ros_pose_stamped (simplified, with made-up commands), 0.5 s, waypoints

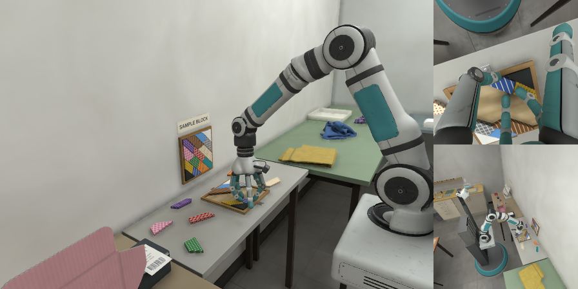R 517 -18 31, -12 12 -99, 94 33 -7, 38, tips 0 -27 146, 107 -35 134, 16 22 146, -16 22 147, -104 -34 137. Base. Camera 48 778 542, 57 -76 -32, -81 -59 -4
pose: {position: {x: 0.5170, y: -0.0175, z: 0.0306}, orientation: {x: -0.579, y: -0.811, z: -0.017, w: 0.084}}
gripper: {position: 0.0384}
thumb: {thumb_x: 0.0000, thumb_y: -0.0270, thumb_z: 0.1460}
index: {index_x: 0.1072, index_y: -0.0346, index_z: 0.1344}
middle: {middle_x: 0.0160, middle_y: 0.0219, middle_z: 0.1460}
ring: {ring_x: -0.0159, ring_y: 0.0224, ring_z: 0.1467}
little: {little_x: -0.1041, little_y: -0.0336, little_z: 0.1370}
base: {forward: 0.0000, left: 0.0000, turn_left: 0.000}

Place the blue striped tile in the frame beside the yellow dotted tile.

pose: {position: {x: 0.5130, y: -0.0129, z: 0.0309}, orientation: {x: -0.579, y: -0.811, z: -0.017, w: 0.084}}
gripper: {position: 0.0392}
thumb: {thumb_x: 0.0000, thumb_y: -0.0268, thumb_z: 0.1457}
index: {index_x: 0.1106, index_y: -0.0362, index_z: 0.1308}
middle: {middle_x: 0.0161, middle_y: 0.0229, middle_z: 0.1470}
ring: {ring_x: -0.0153, ring_y: 0.0219, ring_z: 0.1465}
little: {little_x: -0.1120, little_y: -0.0359, little_z: 0.1300}
base: {forward: -0.0002, left: 0.0002, turn_left: 0.000}
